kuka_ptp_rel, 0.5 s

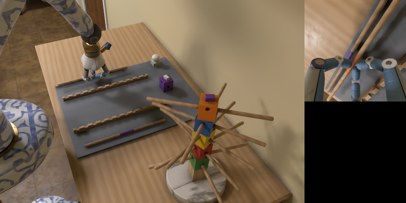R joints -36 44 -3 106 35 26 91, 433 319 28, -1 27 -96, 4 -96 -27, 8, tips 0 -16 132, 10 6 130, -7 6 133. Torso joints 573. Base. Camera 284 -680 807, 28 67 -68, 92 -38 0

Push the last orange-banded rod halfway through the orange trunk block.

PTP_REL {A1 -2.09, A2 -6.66, A3 -4.13, A4 0.61, A5 -4.23, A6 6.21, A7 2.32}
GRIP(0.0)
SET_thumb({thumb_x 0.0, thumb_y 1.0, thumb_z -0.3})
SET_middle({middle_x -1.0, middle_y -1.3, middle_z -1.1})
